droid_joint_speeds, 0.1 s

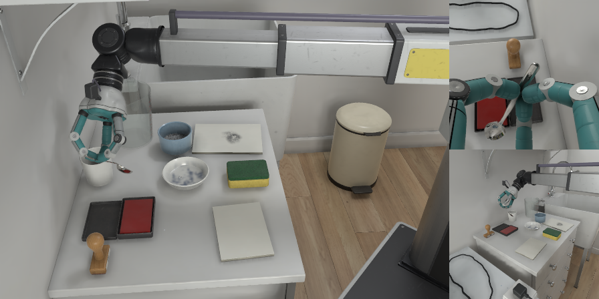R joints 54 194 217 49 -88 27, 707 -582 154, 63 42 -65, 28 -90 -32, 4, tips 0 -14 132, 5 4 132, -8 5 132. Torso joints 635. Camera 1058 67 699, -60 -53 -60, -66 75 -1

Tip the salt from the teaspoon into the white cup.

[-0.18, -0.005, -0.005, -0.42, -0.04, 0.63, 1.00, 0.000, 0.000, 0.000, 0.000, 0.000, 0.000, 0.000, 0.000, 0.000, 0.001]
